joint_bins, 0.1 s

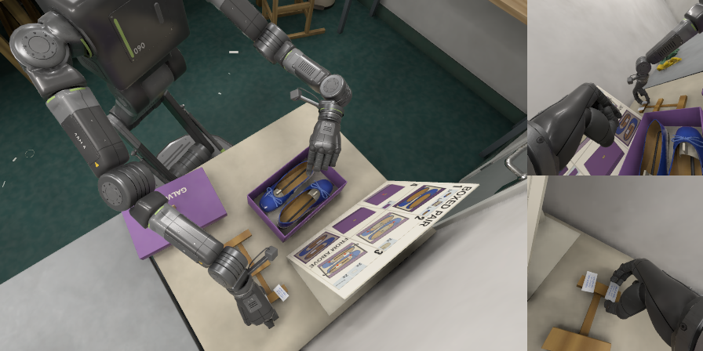R joints 55 19 -33 36 23 -47 36, 691 -332 21, 6 12 -99, 90 -43 1, 38, tips 15 21 124, 24 74 125, 6 74 125, -10 41 64, -22 39 58. L joints 48 14 -31 68 91 -55 -58, 599 -7 204, 22 -57 -79, -29 74 -61, 0, tips 21 -44 80, 18 -48 125, 6 -44 74, -10 -40 66, -23 -39 60. Torso joints 351. Base. Camera 688 -354 902, -24 35 -91, 81 59 1

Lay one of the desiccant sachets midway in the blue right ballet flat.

128 129 128 130 128 126 128 93 128 128 128 128 128 128 128 128 128 128 128 128 128 128 128 128 128 128 128 128 128 128 0 128 128 128 128 128 128 128 128 128 128 128 128 128 128 128 128 128 128 128
